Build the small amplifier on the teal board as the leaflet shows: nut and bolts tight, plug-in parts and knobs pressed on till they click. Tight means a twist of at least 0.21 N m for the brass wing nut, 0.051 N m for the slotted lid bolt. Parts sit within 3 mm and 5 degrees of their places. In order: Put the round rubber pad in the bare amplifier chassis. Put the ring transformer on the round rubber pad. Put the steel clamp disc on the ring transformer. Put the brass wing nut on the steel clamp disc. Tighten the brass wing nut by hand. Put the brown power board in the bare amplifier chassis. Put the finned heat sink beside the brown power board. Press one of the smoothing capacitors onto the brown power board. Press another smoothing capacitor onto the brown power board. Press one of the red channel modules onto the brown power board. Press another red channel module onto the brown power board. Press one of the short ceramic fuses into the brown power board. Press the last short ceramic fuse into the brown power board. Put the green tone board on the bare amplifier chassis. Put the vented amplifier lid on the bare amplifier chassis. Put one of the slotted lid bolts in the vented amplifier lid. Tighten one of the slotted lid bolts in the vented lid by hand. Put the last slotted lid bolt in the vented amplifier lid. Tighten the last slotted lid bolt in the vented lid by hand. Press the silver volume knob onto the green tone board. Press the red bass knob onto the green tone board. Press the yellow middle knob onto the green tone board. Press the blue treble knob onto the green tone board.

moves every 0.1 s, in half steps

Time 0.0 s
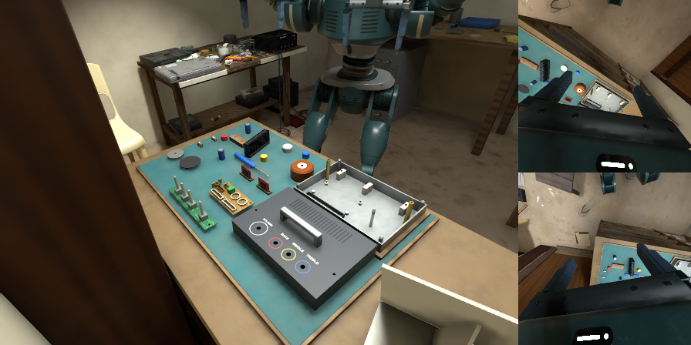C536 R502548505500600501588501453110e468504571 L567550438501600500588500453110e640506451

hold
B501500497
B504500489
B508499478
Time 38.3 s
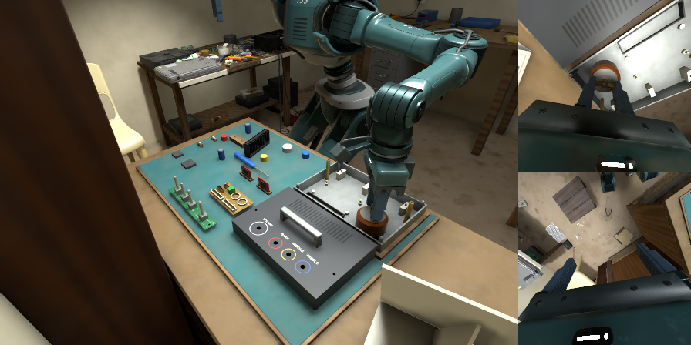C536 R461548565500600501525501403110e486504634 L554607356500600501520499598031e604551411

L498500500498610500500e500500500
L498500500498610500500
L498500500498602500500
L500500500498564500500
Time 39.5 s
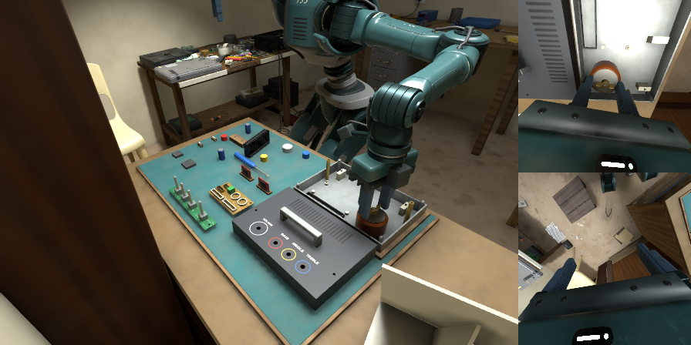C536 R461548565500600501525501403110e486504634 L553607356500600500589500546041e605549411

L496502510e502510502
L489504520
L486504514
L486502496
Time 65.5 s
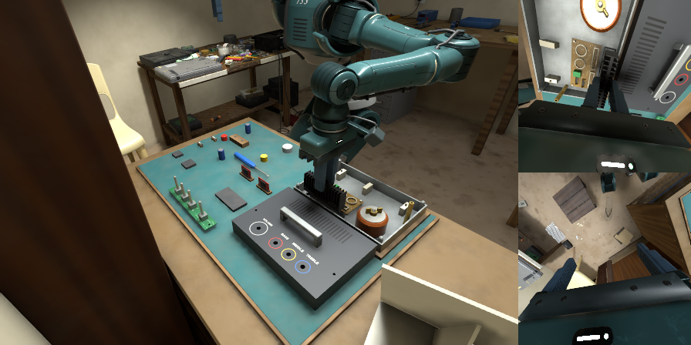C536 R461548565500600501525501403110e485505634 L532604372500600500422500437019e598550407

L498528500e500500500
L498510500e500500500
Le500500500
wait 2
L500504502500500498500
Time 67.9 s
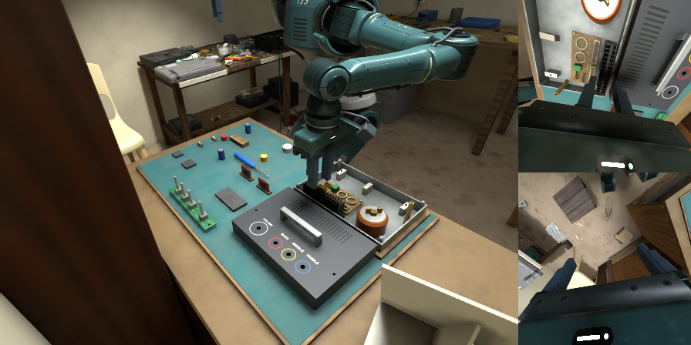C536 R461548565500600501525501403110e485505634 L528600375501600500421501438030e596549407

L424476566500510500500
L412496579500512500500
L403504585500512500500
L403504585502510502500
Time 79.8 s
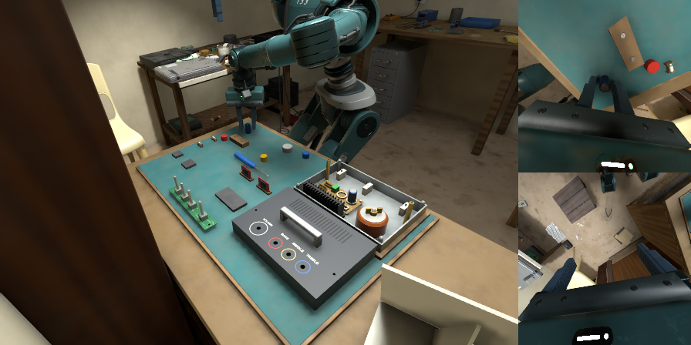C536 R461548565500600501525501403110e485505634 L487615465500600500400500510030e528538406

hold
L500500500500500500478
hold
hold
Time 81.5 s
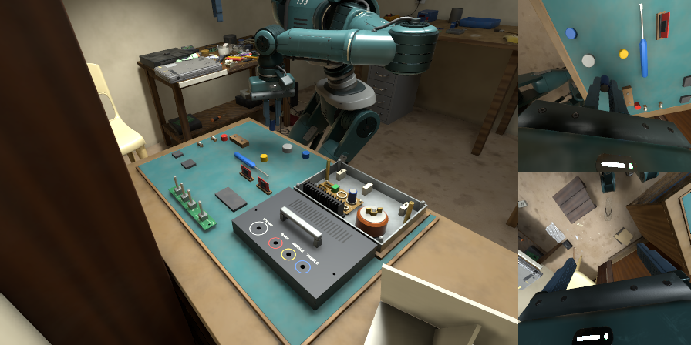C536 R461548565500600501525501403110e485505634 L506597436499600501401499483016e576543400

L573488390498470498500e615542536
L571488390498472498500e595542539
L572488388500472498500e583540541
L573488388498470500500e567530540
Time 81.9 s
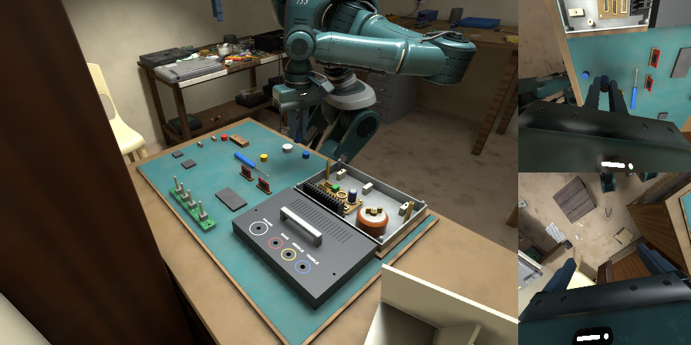C536 R461548565500600501525501403110e485505634 L523594410500600501408500461016e597552408

L573488388498470498500e557508534
L571490392498472498500e541486525
L567496396498474498500e531480519
L557506412498478500500
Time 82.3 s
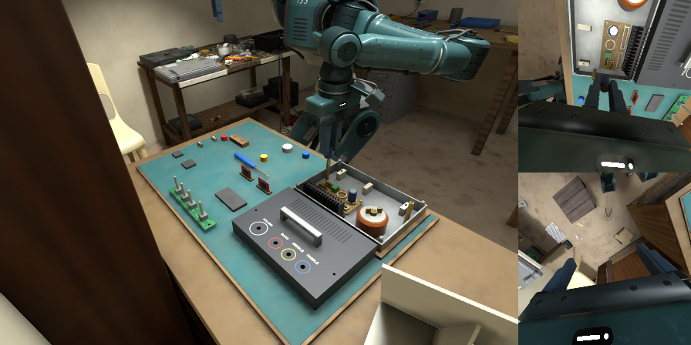C536 R461548565500600501525501403110e485505634 L538592388500600501418500443016e607551414

L540526437498484500500
L519542467498492500500
L506552486
L502556496
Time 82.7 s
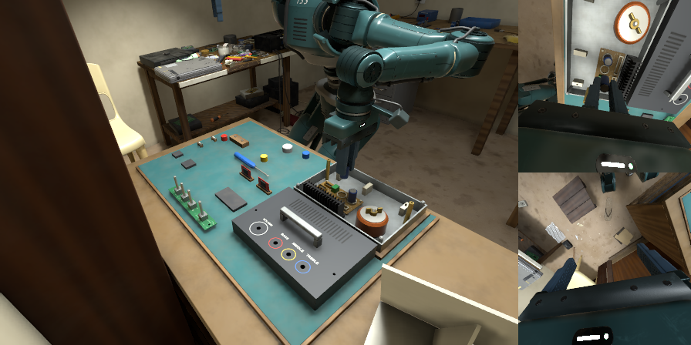C536 R461548565500600501525501403110e485505634 L544600379500600500422500437016e609551415

L500556498e502504502
L500550500e498508500
L500530500
L500510500
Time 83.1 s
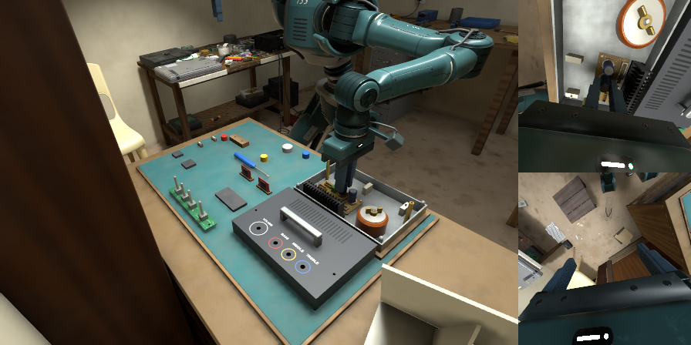C536 R461548565500600501525501403110e485505634 L544610379500600500422500437016e610551415

hold
hold
hold
L498504500
L498508500
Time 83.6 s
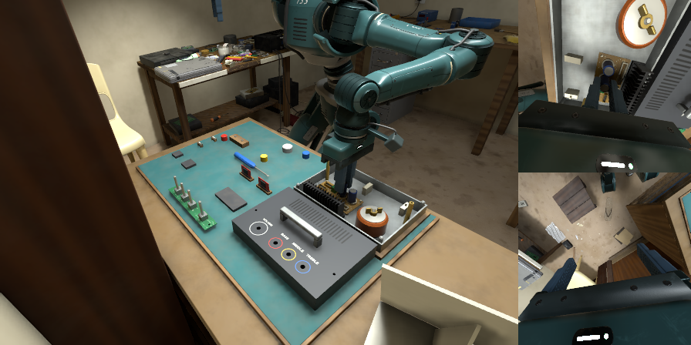C536 R461548565500600501525501403110e485505634 L544610379500600500422500437016e610551415

L498510500
L500508500
L500506500
L500504500
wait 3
L500508500
L500512500
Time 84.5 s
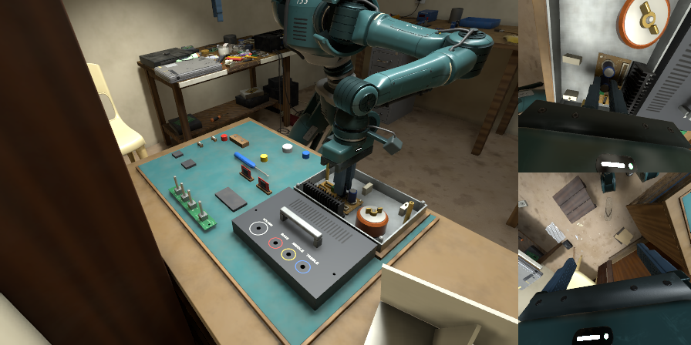C536 R461548565500600501525501403110e485505634 L544612379500600500422500437016e609551415

L500516500
L500518500
hold
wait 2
L500510500
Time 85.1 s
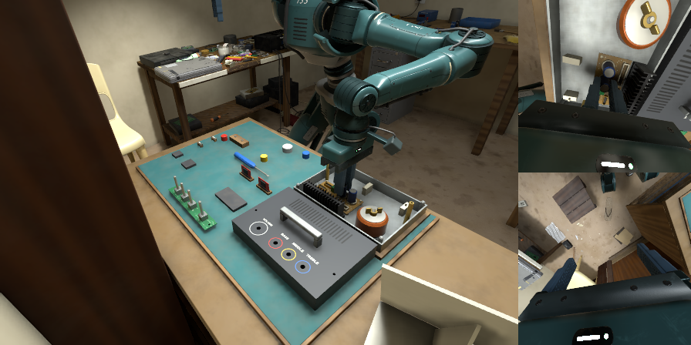C536 R461548566500600501525500403110e485505634 L544612379500600500422500437016e609551415

L500502500500500500510
L500502500500500500509
hold
hold
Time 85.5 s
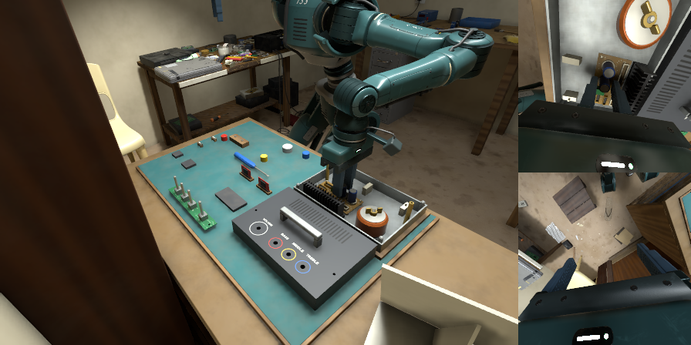C536 R461548565500600501525501403110e485505634 L544612379500600500422500437025e609551415

hold
hold
L500476500
L496450502
L480438505e486500490
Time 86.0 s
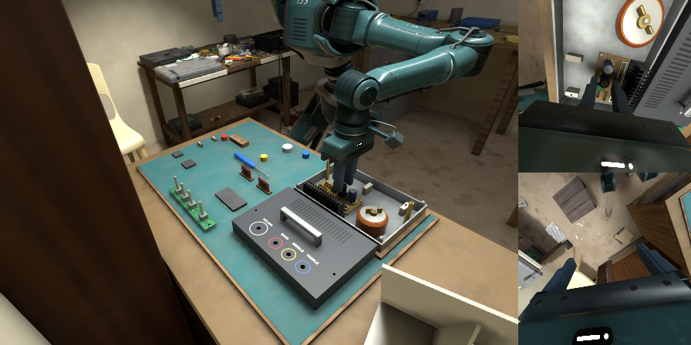C536 R461548565500600501525501403110e485505634 L543607379500600500422499437025e610550415

L458446511500500498492e469502477
L425468518
L401490525
L389502529502500500500
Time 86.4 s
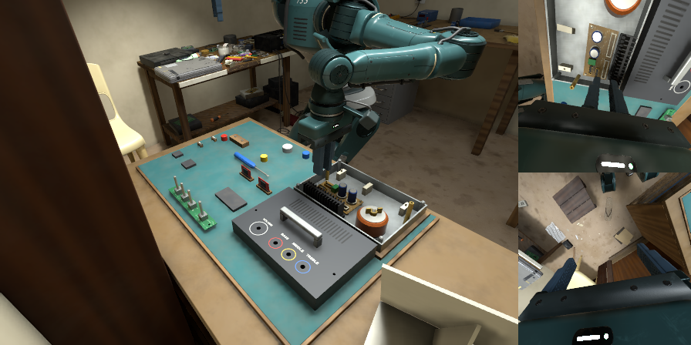C536 R461548565500600501525501403110e485505634 L529600383500600500422500437017e599549408

L389506529
L393506529
L401508527
L423516520
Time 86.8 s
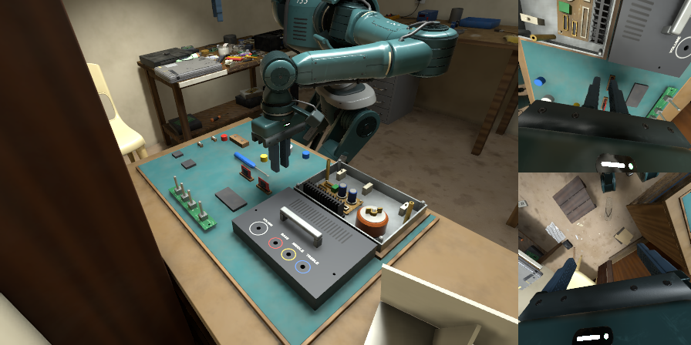C536 R460548565500600501525501403110e485505634 L509601388501600500422501437017e581544401

L448526514
L474536507
L492540502
L500526498
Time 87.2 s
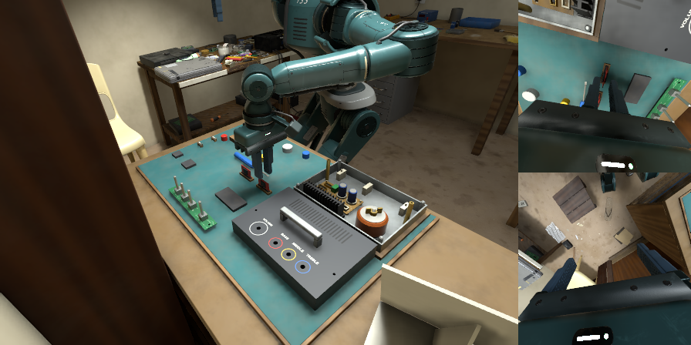C536 R461548565500600501525501403110e485505634 L500607391501600500422501437017e573543399

hold
L500500500
hold
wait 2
L498510502
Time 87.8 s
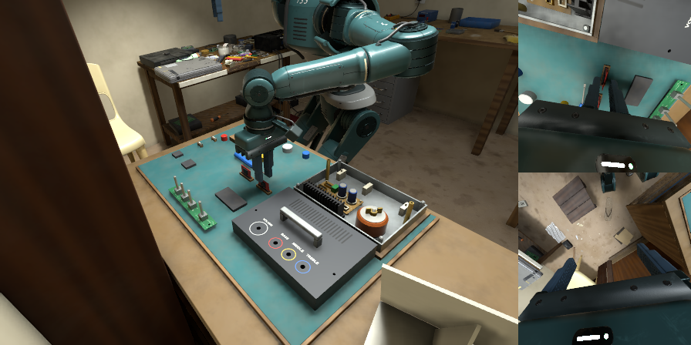C536 R461548565500600501525501403110e485505634 L500609391500600500422500437017e573543399

L498522502
L498528502
L500524500
L500514500
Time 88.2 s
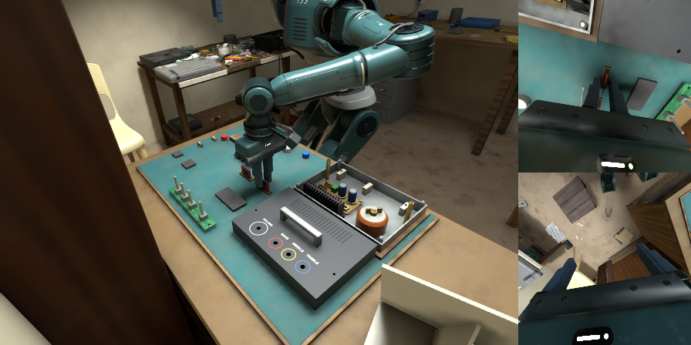C536 R461548565500600501525501403110e485505634 L499613391500600500422500437017e572543399

hold
hold
L500500500500500500483
hold
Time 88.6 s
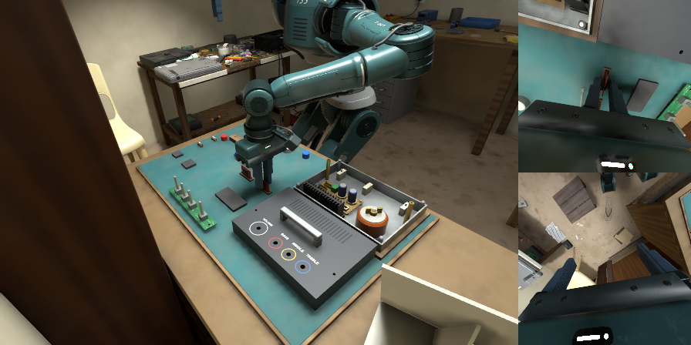C536 R461548565500600501525501403110e485505634 L499615391500600500422500437016e572544399

hold
hold
hold
hold
L500474500
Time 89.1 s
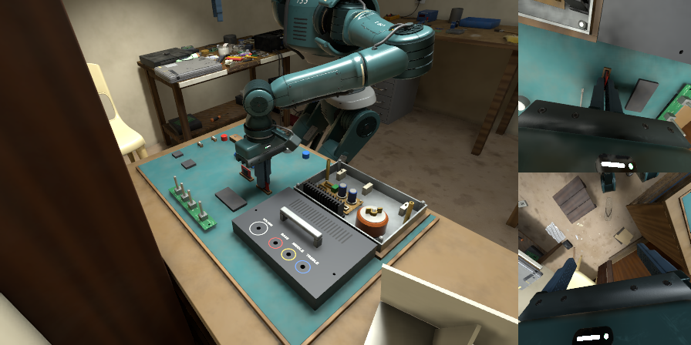C536 R461548565500600501525501403110e485505634 L499615391500600500422500437005e572544399

L504448498
L524436489
L549440477
L575452464500500500500
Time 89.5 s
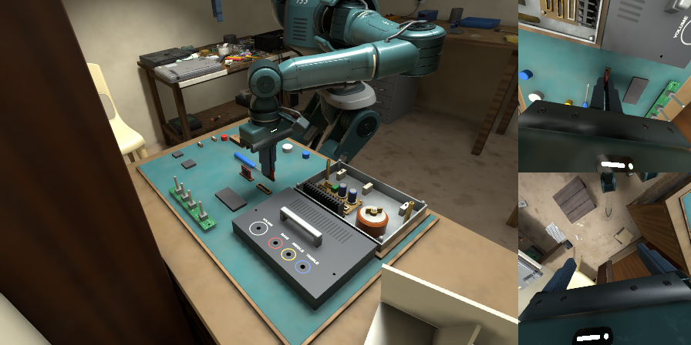C536 R460548565500600501525501403110e485505634 L504603389500600500422500437005e578543400

Re500500498 L595464455e579522524
L606474449
L606478449
L602482453
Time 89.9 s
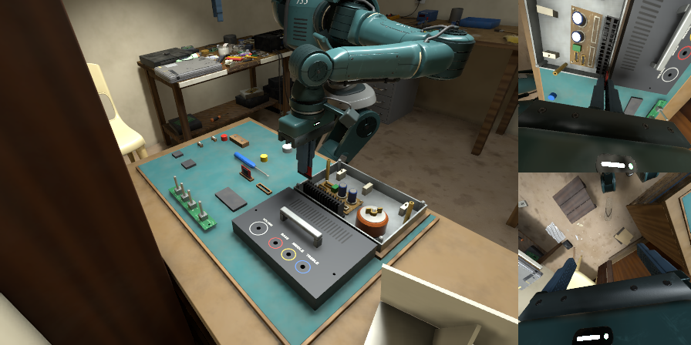C536 R461548565500600501525501403110e485505634 L525596378499600500422500437005e595548406

L591488457
L565508468e533514521
L541530479
L518546491
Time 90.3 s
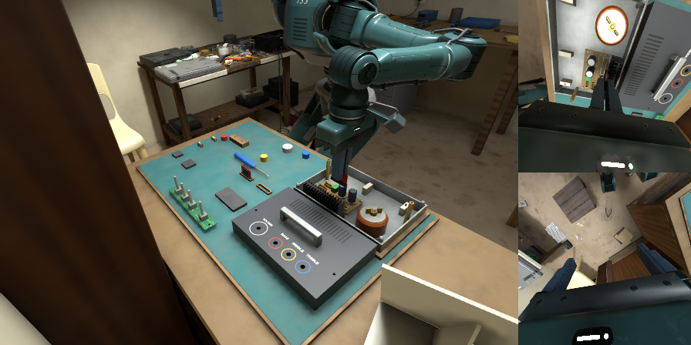C536 R461548565500600501525501403110e485505634 L540598371500600501422500437005e603550411

L506550496
L500548500
L500544500
L500528500
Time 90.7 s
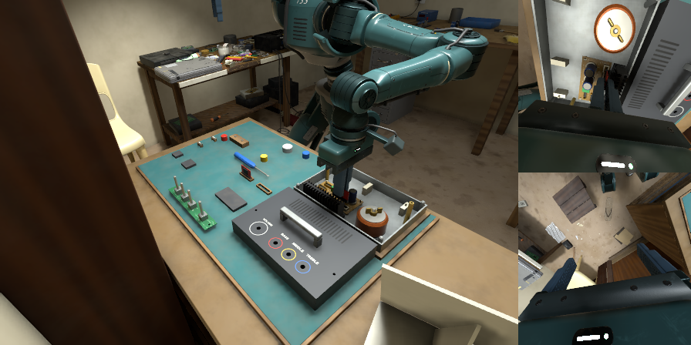C536 R461548565500600501525501403110e485505634 L540608371500600500422500437005e604550411

hold
hold
hold
hold
L500504502500500498500
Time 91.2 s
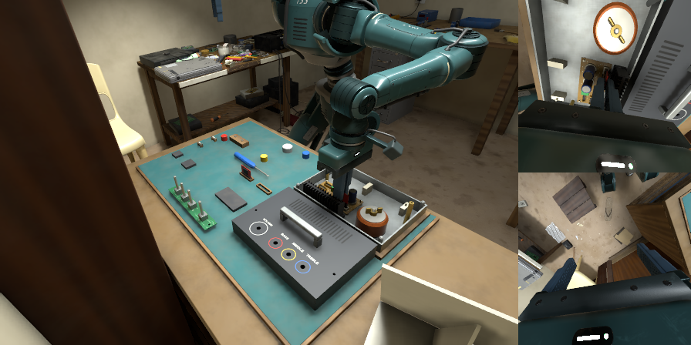C536 R461548565500600501525501403110e485505634 L540609371500600500422500437005e604550411

L500510502500502496500
L498512500
L498512500
L500510500
